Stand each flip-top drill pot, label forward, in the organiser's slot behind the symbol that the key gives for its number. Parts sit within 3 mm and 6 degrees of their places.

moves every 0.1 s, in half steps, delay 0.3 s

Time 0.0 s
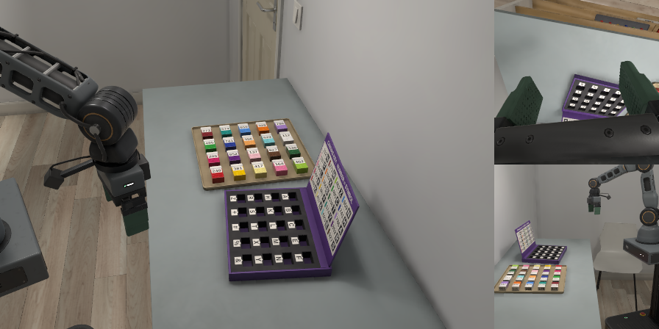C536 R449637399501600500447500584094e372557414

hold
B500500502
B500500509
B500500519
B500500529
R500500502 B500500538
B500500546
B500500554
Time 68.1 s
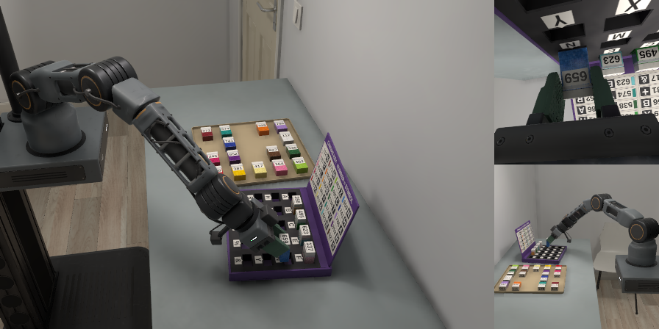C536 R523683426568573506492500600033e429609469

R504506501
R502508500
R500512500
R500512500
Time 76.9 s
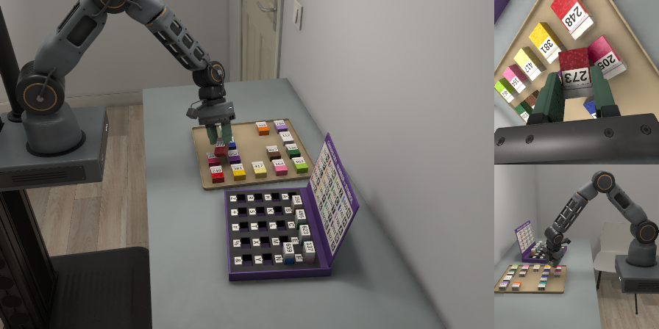C536 R486682524520590462411533533033e421576530

R539492402525524481500
R539494402526524480500
R539494402526524480500
R538494400525524481500
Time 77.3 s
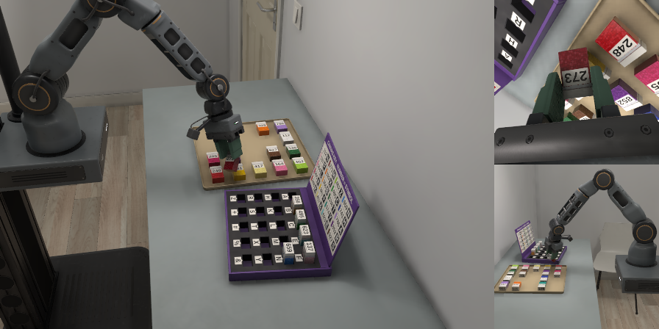C536 R494680504527593475424536554033e421574516

R538496400525524481500
R539498402526526480500
R539498402526526480500
R539500402525524481500
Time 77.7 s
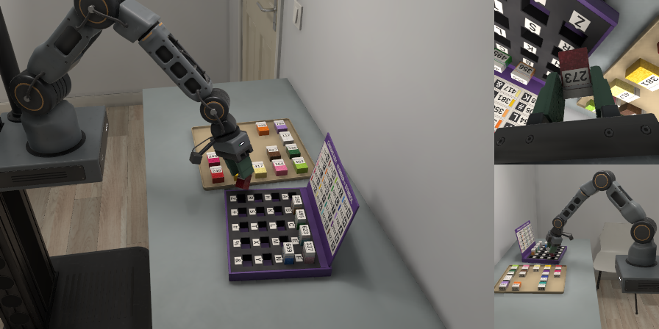C536 R502679483536592487440534573033e422576504

R539500402525524481500
R539502402526524478500
R538502408526524478500
R535506421526524480500
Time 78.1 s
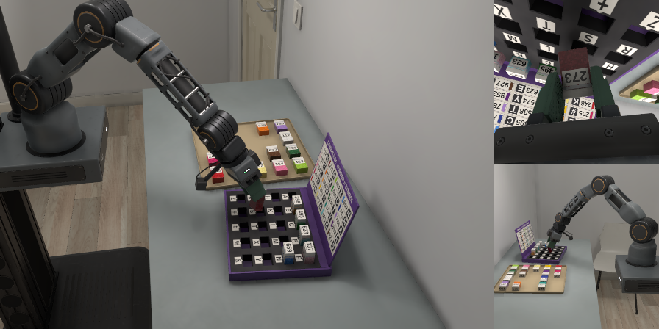C536 R510679462547588497459525588033e425583491

R532508438525524481500
R528514459523524481500
R526516476521522483500
R518512490514514489500
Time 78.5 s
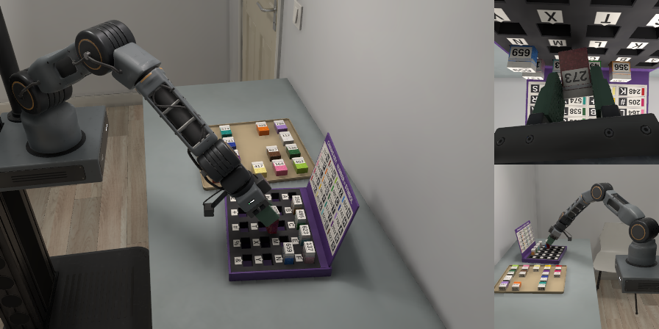C536 R518680444560580504478512597033e427593480

R510506498509506494500
R504502501504502497500
hold
hold
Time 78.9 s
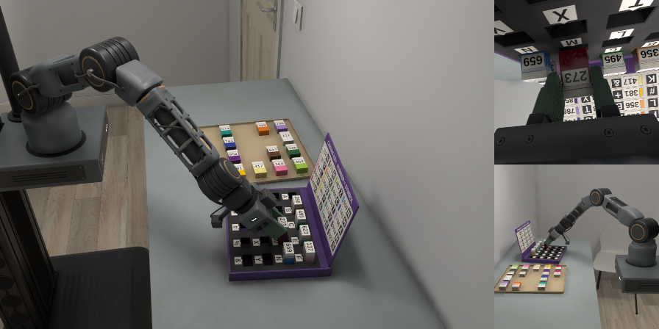C536 R523683439568573505491501600033e429600475

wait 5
R504502501
R506504501
R506506501
R504506501
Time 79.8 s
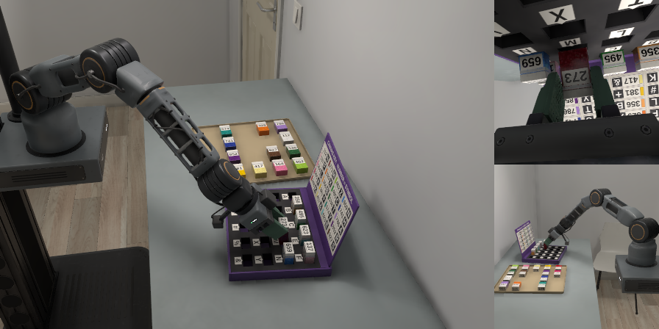C536 R523683439568573506492500600033e429601475

R502508500
R500510500
R500512500
R498512500
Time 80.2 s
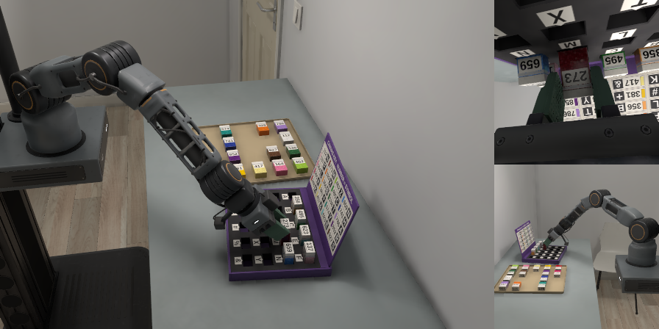C536 R524684439568573506492500600033e430602475

R498512500
R498512500
R500512500
R500512500
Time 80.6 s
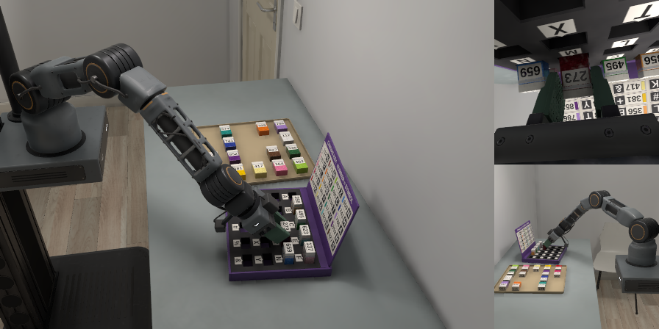C536 R524686439569573506492500600033e431604474

R498510500
R498508500
hold
hold
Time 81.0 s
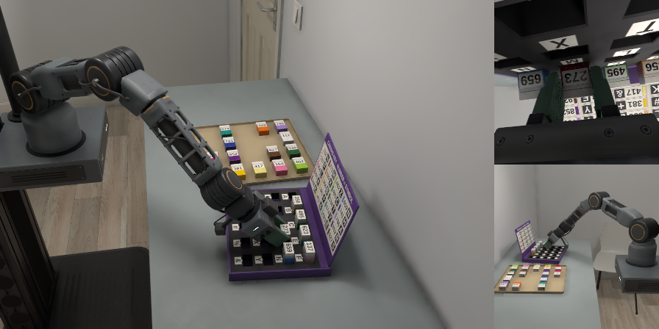C536 R524689439569573506492500600033e431605474

R498500500500500500510
hold
hold
hold
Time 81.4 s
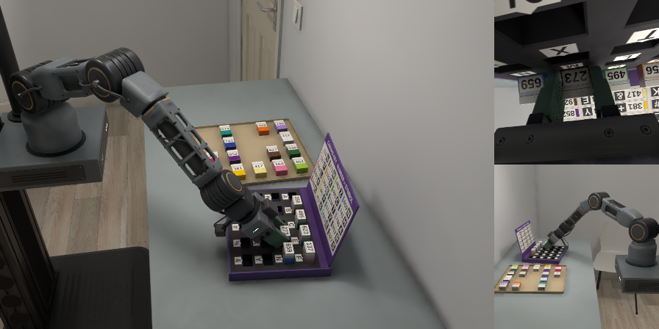C536 R524690439569572506492500600033e431606474

hold
hold
hold
R498496498
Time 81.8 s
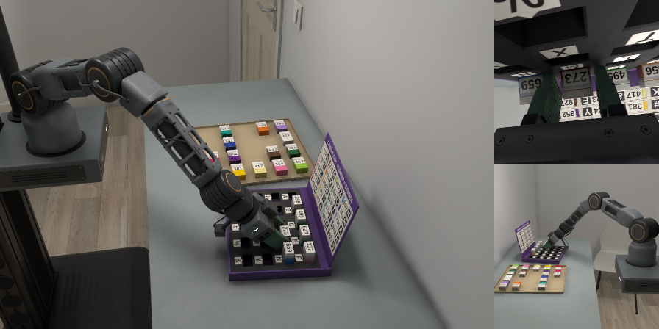C536 R524690439569572506492500600043e431606474

R492492500498498502500
R482484500493494506500
R474476501488488509500
R475478507481482514500
R481486516477478519500
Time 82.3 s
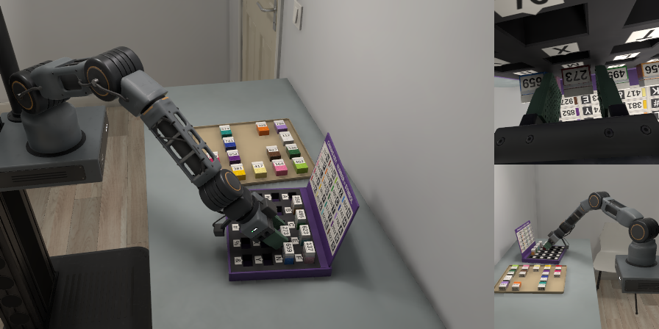C536 R523689439568573506491500600043e431605474

R492494528474476520500
R498500539474476520500
R505500552474476520500
R506502560474476520500
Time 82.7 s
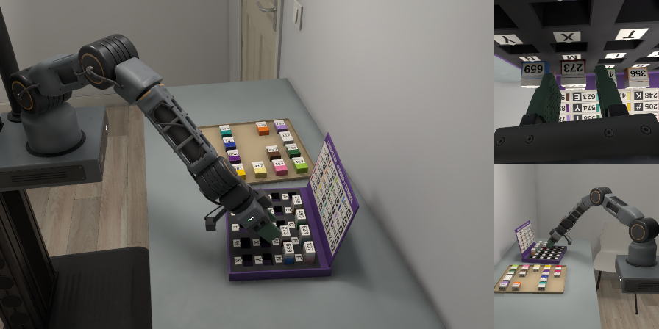C536 R519685441561579504479511597043e429598476

R506502566474476520500
R507502570475476519500
R507500572476476521500
R507502572474476522500
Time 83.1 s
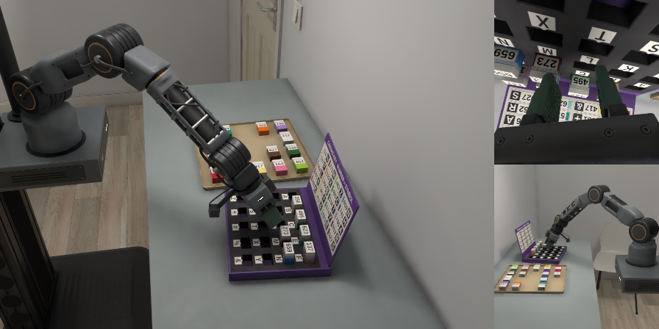C536 R519685451549587497460525588043e431595483

R507500570474474520500
R507500570474474520500
R508500570474476520500
R509502572474476520500
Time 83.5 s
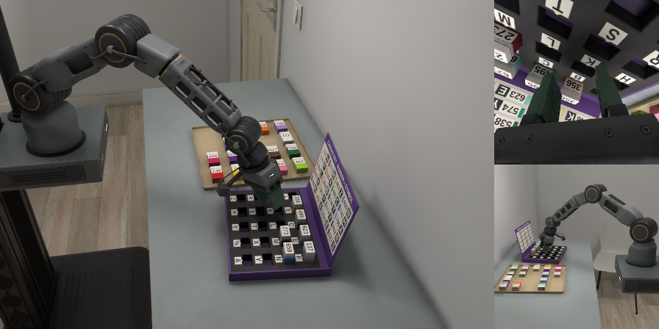C536 R520685466537592488442533574043e434594493

R507502572474476520500
R507500570475476519500
R508498570475476519500
R508498570474476520500
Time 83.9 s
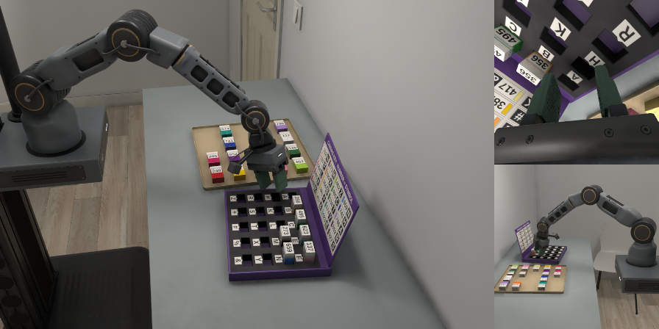C536 R522685481527593475425536555043e437595504

R509500572474476520500
R508500570475476519500
R508500568475476519500
R508498566474476520500
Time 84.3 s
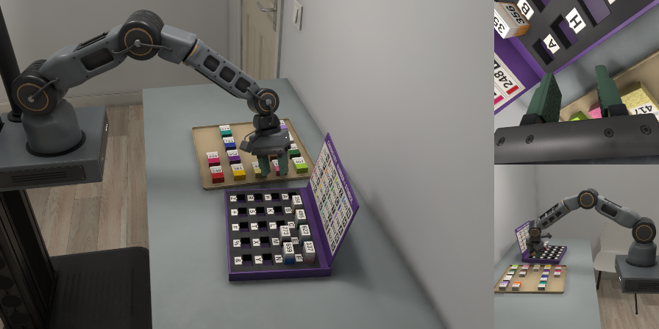C536 R523685496519590462412533534043e440599514

R508498560474476520500
R507498552475476519500
R506502540475474519500
R504504530474474520500
